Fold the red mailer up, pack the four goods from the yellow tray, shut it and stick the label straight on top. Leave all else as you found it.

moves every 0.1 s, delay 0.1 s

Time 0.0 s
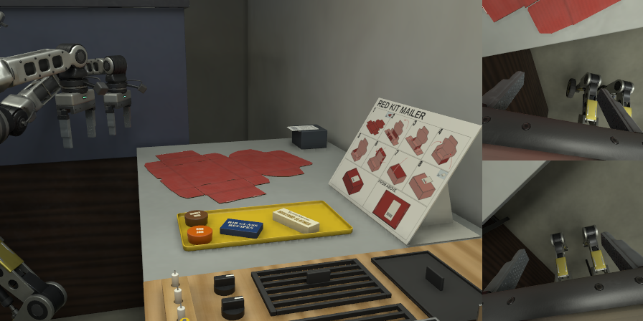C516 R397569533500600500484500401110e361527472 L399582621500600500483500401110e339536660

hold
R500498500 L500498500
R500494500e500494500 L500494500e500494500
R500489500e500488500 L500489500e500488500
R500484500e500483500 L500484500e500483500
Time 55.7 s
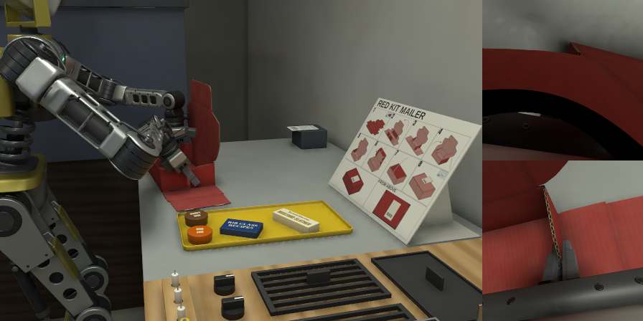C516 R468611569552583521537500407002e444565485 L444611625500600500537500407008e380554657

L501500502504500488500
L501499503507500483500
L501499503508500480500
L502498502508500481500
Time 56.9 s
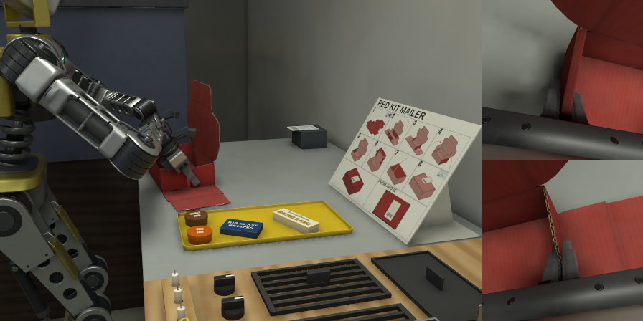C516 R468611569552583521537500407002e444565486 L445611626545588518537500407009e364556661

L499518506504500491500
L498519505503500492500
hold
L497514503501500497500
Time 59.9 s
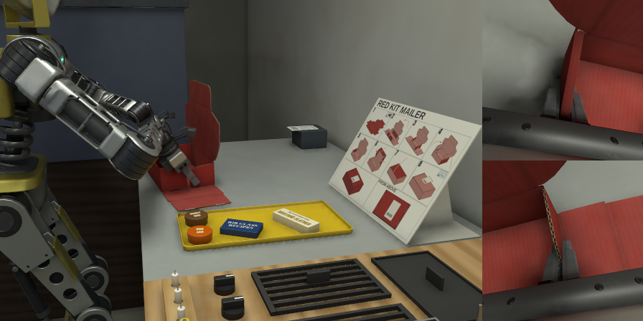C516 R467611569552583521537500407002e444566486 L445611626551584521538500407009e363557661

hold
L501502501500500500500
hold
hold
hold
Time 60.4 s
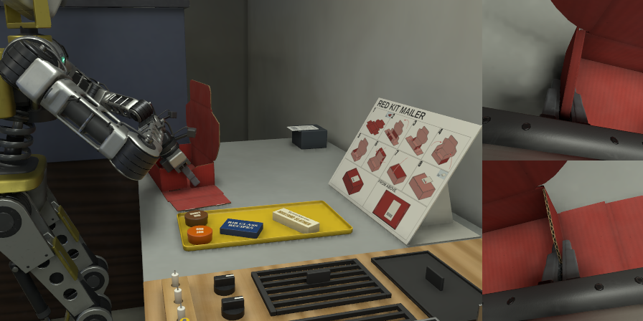C516 R467611569552582521537500407002e444566486 L445611626548586520538500407009e363556661

L501501500500500500500
hold
hold
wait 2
L501500501501500498504
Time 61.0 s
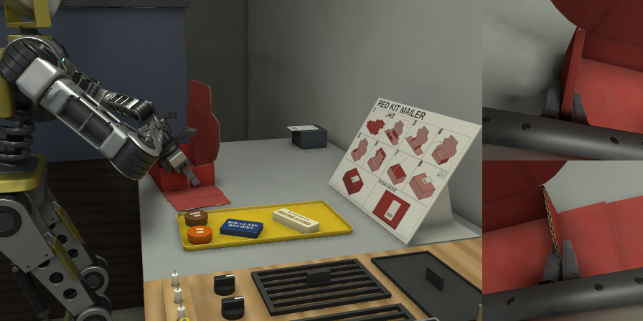C516 R467611569552583521537500407002e444566486 L445611626547586519538500407009e364556661

hold
hold
hold
L500502500
L500502500500500500497
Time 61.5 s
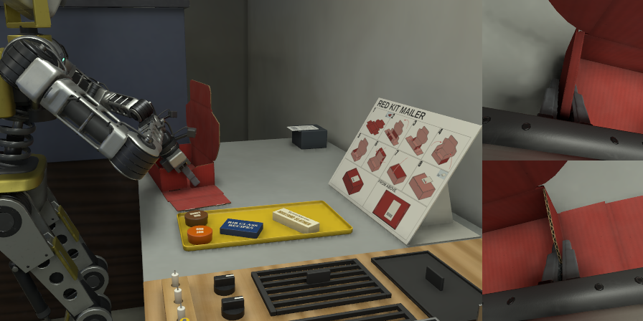C516 R467611569552583521537500407002e444566486 L445610626548586519538500407013e363556661

hold
hold
hold
L499516502501500499500
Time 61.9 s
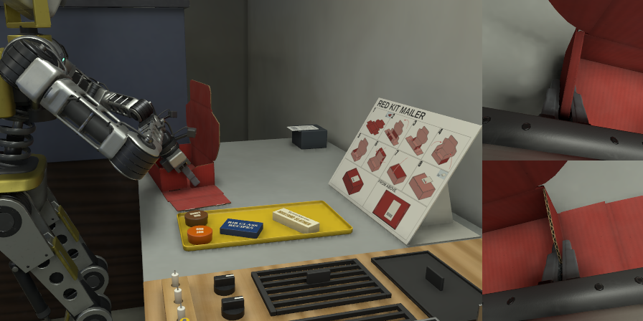C516 R467611569552583521537500407002e444566486 L445610626548586519538499407010e363556661

L497529502502500498500
L495533503502500499500
L494535503502500499500
R502502501500500500500 L502502501500500500500
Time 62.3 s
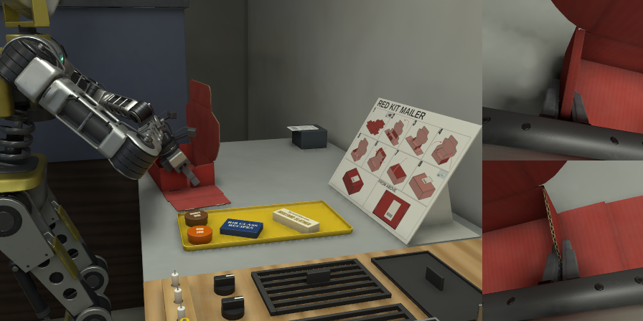C516 R467611569552583521537500407002e444566486 L445611626550585519537499407011e363557661

L502502501500500500500
hold
R500502500500500500500
L500504501
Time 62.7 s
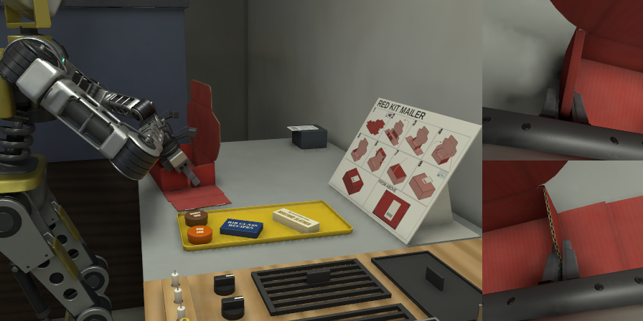C516 R468611569552583521537500407002e444566486 L446611626547586518537499407011e364557661

hold
L498503501502500499500
L497502502504500500497
L497502502504500500500
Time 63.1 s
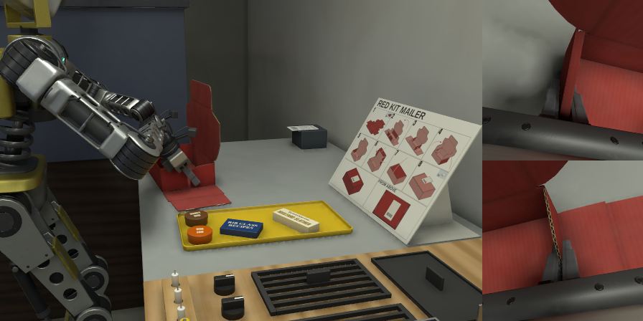C516 R468611569552583521537500407002e444566486 L445611626547586519538500407010e364557661

L498502502503500500500
hold
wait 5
L499505502503501499500
L499509502503501498500
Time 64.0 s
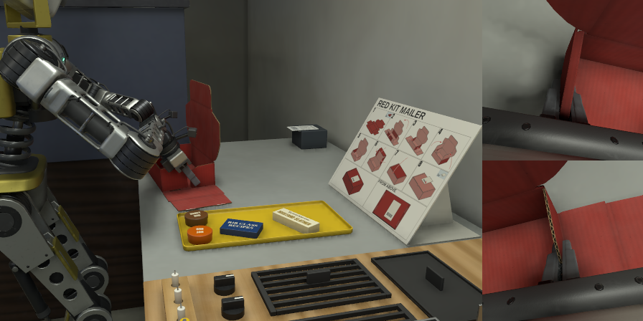C516 R468611570552583521538500407002e444566486 L445611626547586520538501407009e364557661

L499513502504500497500
L499517502504500496500
L499520502504500495500
L498523502505500495500
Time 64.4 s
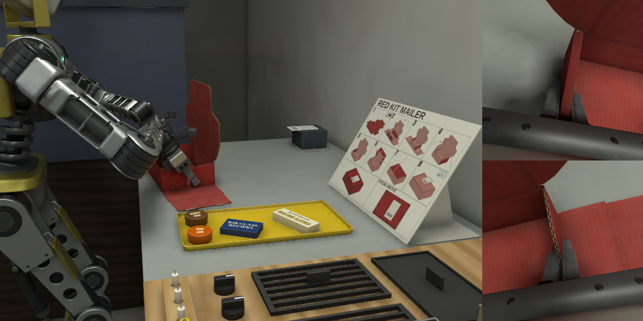C516 R468611569552583521538500407002e444565486 L445611626550584521537501407009e363557661

L497524502
hold
L497524502504500497500
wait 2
R501502501500501500509 L497519502502500499500
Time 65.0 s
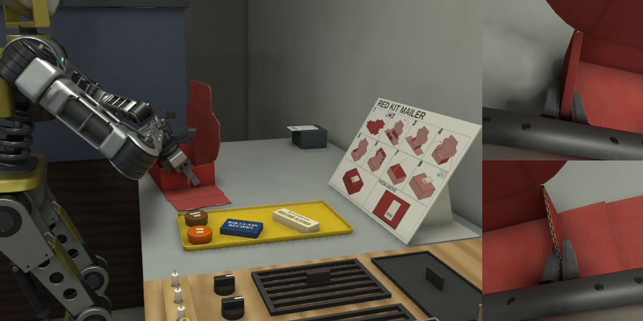C516 R468611569552583521537500407002e444566486 L446611626552583522537501407009e362557661

L497514501500500501500
L498508501499500501500
L498503500499500502504
R502502501 L499502500499501501500
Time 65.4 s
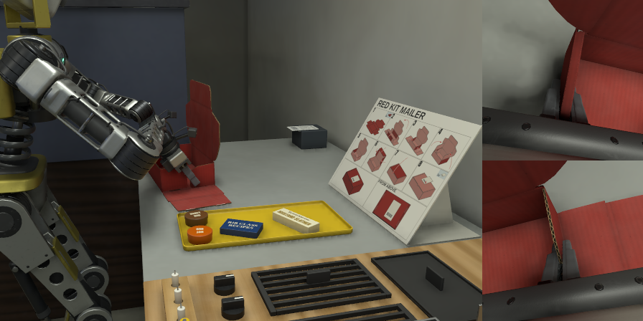C516 R468611569551583521537500407003e444566486 L445611626549585520538500407009e363557661

R503503501
R504503501
R505503501
L500503501501500500497
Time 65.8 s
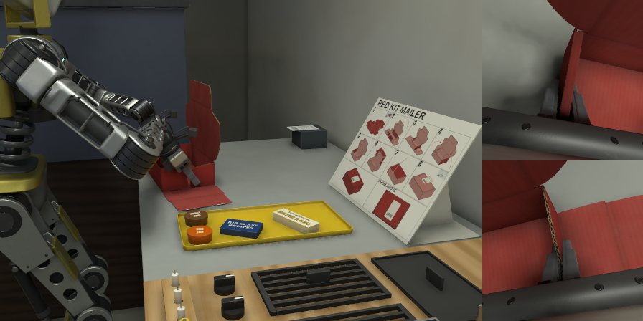C516 R468611570551583521537501407003e444566486 L445611626548586519537499407014e363557661

R504503500500501499509 L499503501501500500496
hold
L500503500
hold
hold
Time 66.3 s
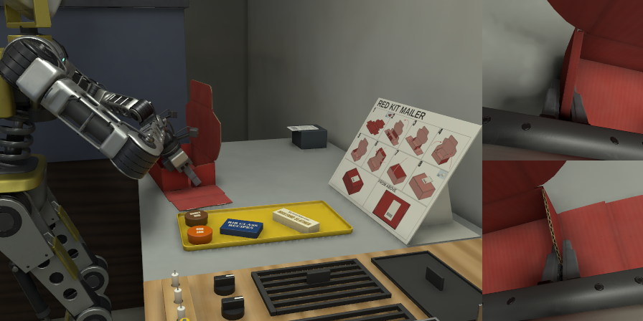C516 R468611570551583521537501407003e444566486 L445611626548586519538500407010e363557661

hold
R502503500 L500503500500501499504
hold
L500503500500500500497
hold
